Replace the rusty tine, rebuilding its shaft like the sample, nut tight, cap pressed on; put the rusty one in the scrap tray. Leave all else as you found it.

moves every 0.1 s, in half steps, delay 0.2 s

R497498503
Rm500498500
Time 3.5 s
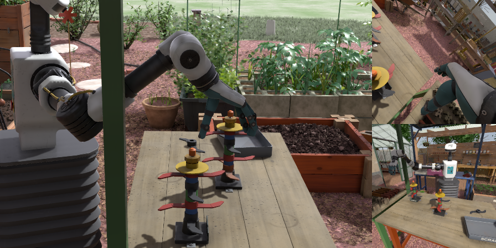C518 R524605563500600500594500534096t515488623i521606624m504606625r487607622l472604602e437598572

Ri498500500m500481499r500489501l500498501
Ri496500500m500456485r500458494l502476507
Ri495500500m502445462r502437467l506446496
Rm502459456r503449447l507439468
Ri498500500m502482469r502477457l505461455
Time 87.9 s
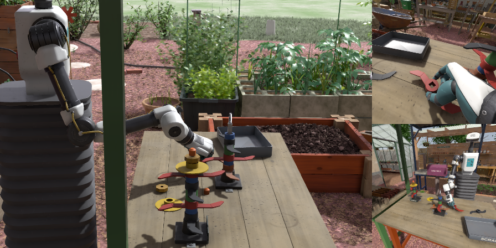C518 R516687724499587550600500502019t516523624i516570625m506545563r490543556l478541551e412652701

hold
hold
R496496501500504500500t502518495i501483495
Rt501507499i501493499
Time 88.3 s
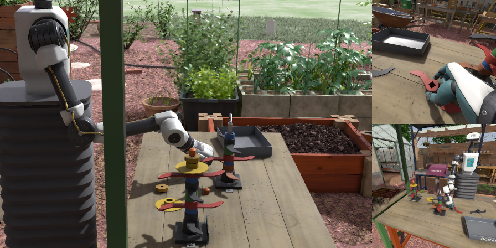C518 R516692724500587549600500501019t516523624i516570625m506545563r490543556l478541551e412652701

R497498503500504500500t500499500i500501500
Rt500497500i501503500
Rt500496500i500505500
Rt500493500i500507500m500499504r500498503l500499502
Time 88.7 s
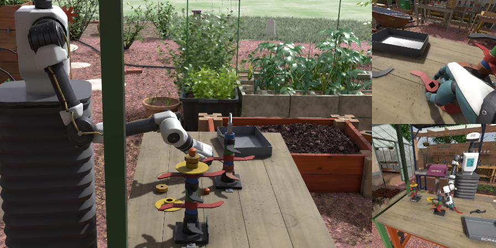C518 R516692724501587550600499499021t516522624i516571625m506545563r490543556l478541551e411653702

Rm500500506r500499503l501498505
Rt499497500m500500506r500498506l500499504
R497494500t499500500i499500500m500500506
R497474497500502500500m500499505l500500502
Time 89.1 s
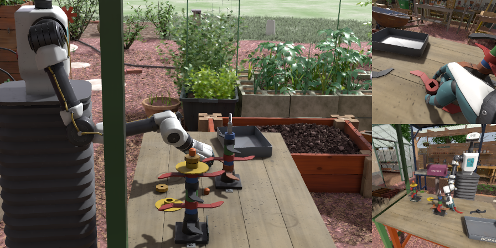C518 R516692724501587550600500499031t516515624i516578625m506544567r490542559l478540554e411653702

R497452489500504500500m500499504r500500502
R499430467500510500500r500500502
R498420443500518500500m500500501r500500502l501500502
R498414426500524500500r500500502
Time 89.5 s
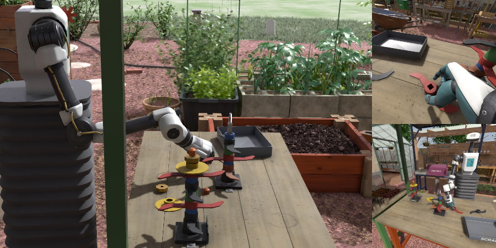C518 R516686722502587550600500497030t515516624i515578625m506543573r490541563l478540557e411653701

R498412421500526500500r500500502
R498414421500526500500l500500501
R500414422501526501500l500499501
R505414422501528501500
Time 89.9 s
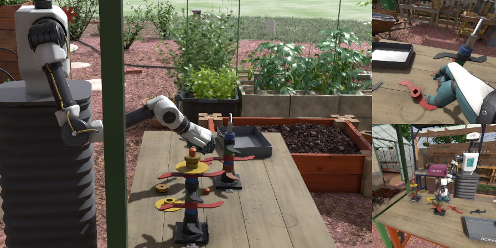C518 R516670708510587549598500481030t515516624i515578625m506543574r490541565l479540559e409650689

R515416424500526500500
R536422431500524500500
R556426437500522500500
R573438451500520500500
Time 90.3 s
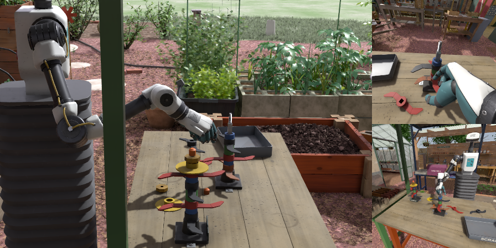C518 R518654692518587547593500464030t515516624i515578625m506543574r490541566l478539560e410644674

R577454470499518499500
R564486505499512499500
R545516532
R526530541
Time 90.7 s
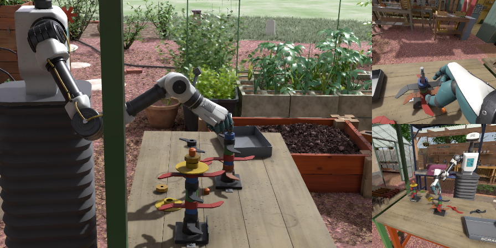C518 R532644683524586544588500452030t515516624i515578625m506543574r490541566l478539560e423637674

R512528530t500505500i500495500
R504516516
R500508506t500505500i500495500
R499502501t500504500i500495500
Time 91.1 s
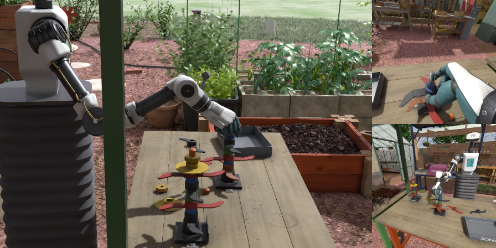C518 R537649689524586544587500451026t515518624i515575625m506543574r490541566l478539560e429639685

Rt500504500i500495500
Rt500504500i500495500
Rt500504500i500495500
Rt500504500i500495500
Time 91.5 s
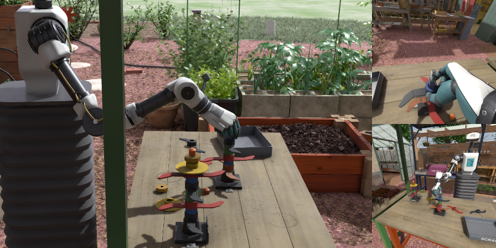C518 R538650689525587544587500451018t515523624i515569625m506543574r490541566l478539560e429639686

Rt500505499i501494499
Rt501512497i502488497m500500497r500500497l501501498
R497490503t501517495i502483494
R497474503i502484495m500500497r500500497l501501497
R497452503t501518495i502483495m500500497r500500497
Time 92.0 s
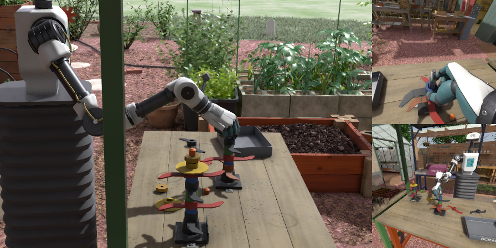C518 R538650689525587544587500451015t515525624i515567626m506544572r490541564l479539558e429639686

R499434501m500500497l500500498
R497420500m500500497r500500497l500500498
R497410500
R496414501i503482495m500500497r500501497l500501498
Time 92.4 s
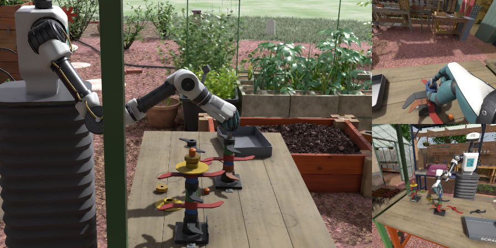C518 R538642689525586544587500451015t515526624i515567625m507544569r490541561l479540556e431638685

R497430503
R497454503m500500497r500501497l500501498
hold
R499490501
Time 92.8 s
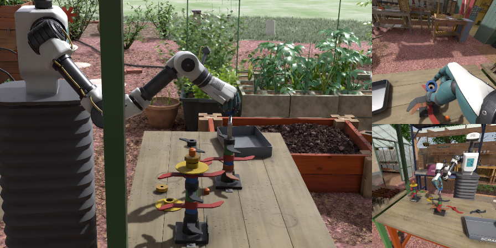C518 R538627689525586544587500451015t515525624i515566625m507544565r490541558l478541553e437632684

Rm500501498r499501499l500501498
hold
R497498506
R503496525500492500500
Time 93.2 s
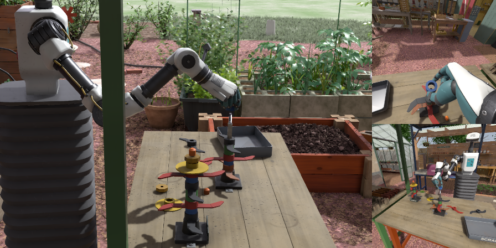C518 R538626689525586544587500451015t515525624i515566625m507544563r490542556l478542551e438631684

R509496550500482500500
R513500577500472500500
R510508593500466500500
R499524599500462500500
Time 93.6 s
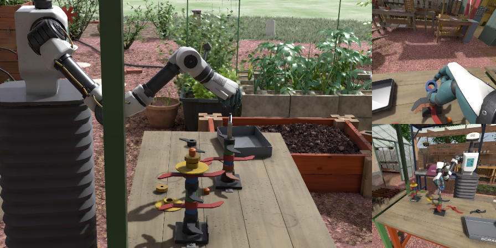C518 R539626695521586546591500458015t515525624i515566625m507545562r489543556l478542551e440631687

R486538597500460500500
R471556584500460500500
R457570576501460499500
R447580569501462499500
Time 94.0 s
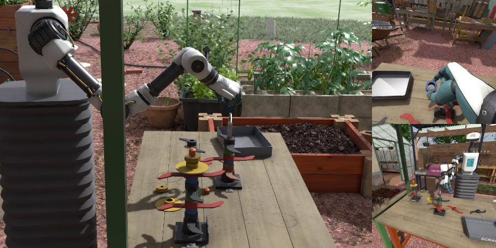C518 R538632714509587549598500482015t515525624i515566625m507545562r489543556l478542551e442632697

R444584566500462500500
R444582566500464500500
R444584566500464500500
R444586566500464500500
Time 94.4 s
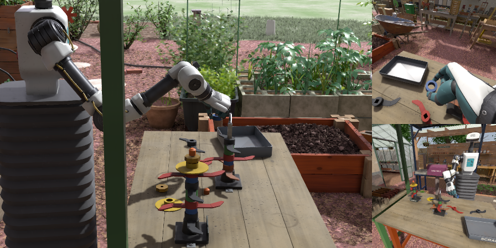C518 R529648727496587550600500508015t515525624i515566625m507545562r489543556l478542551e434640701

R445586564500462500500
R445586564500462500500
R447584563500464500500
R451584556500470500500
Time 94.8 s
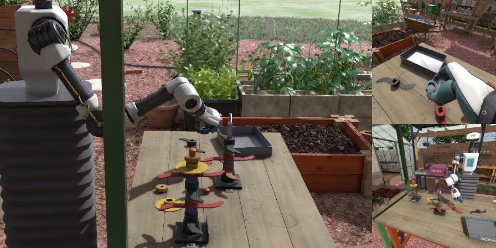C518 R518665739484587547595500533015t515525624i515566625m507545562r489543556l478542551e427646707

R463582542500476500500
R477578525
R490566510
R496548501
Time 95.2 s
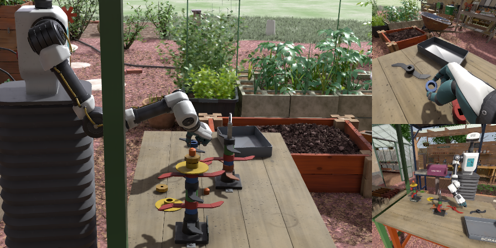C518 R509682749475586543586500550015t515525624i515566625m507545562r489543556l478542551e422648713

R499528499
R499510501
hold
hold
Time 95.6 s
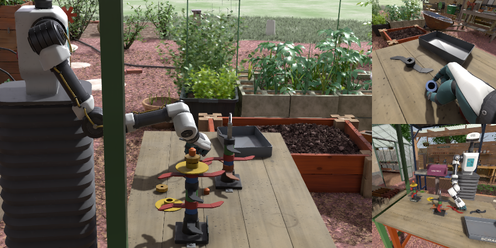C518 R509691750474586543586500551015t515525624i515566625m507545562r489543556l478542551e421649714

hold
R499498501500502500500t501514497i502487496
R499498501500504500500t500505499i500495499
Rt500499500i500501500
Rt500497500i500503500
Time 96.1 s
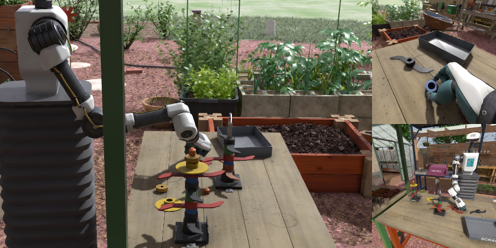C518 R509692750475586544586500550015t515525624i515566625m507545562r489543556l478542551e421649714

Rt500495500i500505500
Rt500490500i500511500m500499505r500499502l500498504
Rt500490500i500509500m500499506r500498506l500499503
R497496500t500494500i501504500m500500506r500500505l501498506
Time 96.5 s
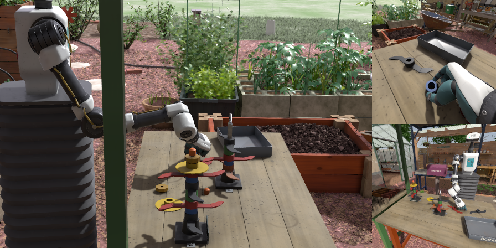C518 R509692750475586544587500549020t515522624i515570625m507545562r489543556l478542551e421649714

R497482494500502500500t500497500i501504500m500500506r500500503l501500503
R499462487500504500500t500501500i500501500m500500506r500500502l500500503
R499446462500514500500r500500502l500500502
R498442429500526500500
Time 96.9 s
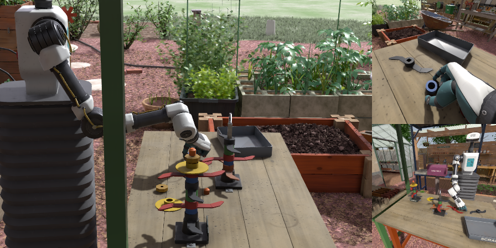C518 R509691749475586544587500549032t515514624i516578626m507544570r490542562l478540556e421649714

R498444404500534500500t500501500r500500502
R498446395500536500500l501500501
R500446394500536500500
R500446394500536500500r500499501
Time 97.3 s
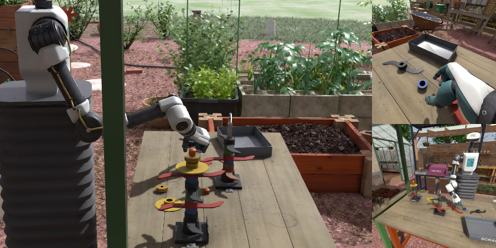C518 R509681737482586547594500535031t515515624i515579626m507544574r490541564l478540558e416651705

R500446394500538500500l500499501
R498448395500538500500r500499501
R498446395500538500500
R500446397500536500500
